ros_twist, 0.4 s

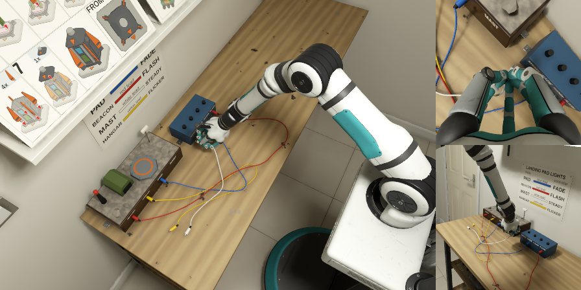R 721 -53 102, 51 27 -82, -3 -95 -33, 7, tips 0 -12 146, 11 -4 145, 7 8 145, -6 12 147, -11 -6 146. Base. Camera 265 502 1190, 31 -44 -84, -85 -52 -4

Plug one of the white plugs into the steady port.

twist: {linear: {x: 0.056, y: -0.081, z: -0.107}, angular: {x: 0.02, y: 0.04, z: -0.45}}
gripper: {position: 0.000}
thumb: {thumb_x: 0.000, thumb_y: 0.000, thumb_z: 0.000}
index: {index_x: 0.000, index_y: 0.000, index_z: 0.000}
middle: {middle_x: 0.000, middle_y: 0.000, middle_z: 0.000}
ring: {ring_x: 0.000, ring_y: 0.000, ring_z: 0.000}
little: {little_x: 0.000, little_y: 0.000, little_z: 0.000}
cmd_vel: {linear: {x: 0.000, y: 0.000}, angular: {z: 0.000}}
